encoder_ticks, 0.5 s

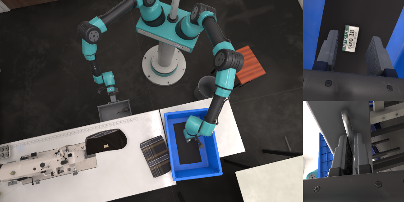R joints 19 72 84 118 53 95, 734 -171 25, 79 58 -21, -17 -12 -98, 8. L joints 18 52 66 137 -38 45, 778 451 189, 33 26 -91, 61 -80 0, 44. Camera 882 216 1323, -20 -9 -98, -40 92 0
2268,2869,3003,3391,2655,3133,8,2257,2637,2803,3603,1620,2556,44

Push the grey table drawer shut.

2183,2943,2805,3393,2557,3247,1,2203,2499,2913,3555,1596,2621,44
